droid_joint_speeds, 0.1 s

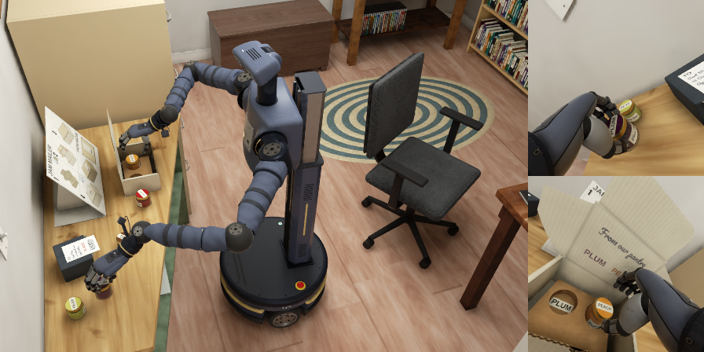R joints 72 54 -82 123 23 -72 78, 565 -185 113, 33 1 -94, 94 -1 33, 65, tips 15 7 124, 21 86 125, 4 88 125, -13 86 121, -27 88 109. L joints 76 59 -83 84 29 -53 72, 697 440 103, 32 15 -94, -85 -39 -35, 50, tips 15 -14 124, 21 -77 125, 4 -80 125, -13 -74 121, -27 -75 109. Torso joints 610. Base. Camera 412 1488 1513, -17 -70 -69, -98 22 1

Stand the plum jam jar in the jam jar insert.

[0.47, 0.26, 0.35, 0.16, 1.04, 0.22, -0.82, 0.32, 0.000, 0.000, 0.000, 0.000, 0.000, 0.000, 0.000, 0.000, 0.000, 0.000, 0.000, 0.000, 0.000, 0.000, 0.000, -0.01, -0.11, 0.07, 0.66, -0.15, -0.62, 0.17, 0.64, 0.000, 0.000, 0.000, 0.000, 0.000, 0.000, 0.000, 0.000, 0.000, 0.000, 0.000, 0.000, 0.000, 0.000, 0.000, 0.000, 0.000, 0.000, 0.00]
